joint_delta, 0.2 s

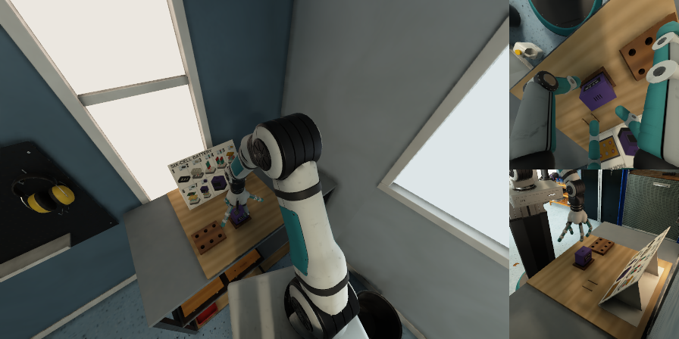R joints -16 28 117 0 36 -8, 509 128 992, 0 0 -100, 92 40 0, 76, tips 0 -46 146, 113 -37 129, 27 37 147, -27 38 146, -113 -37 129. Torso joints 790. Base. Camera 22 169 1739, 69 -17 -70, -23 -97 0

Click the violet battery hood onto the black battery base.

done
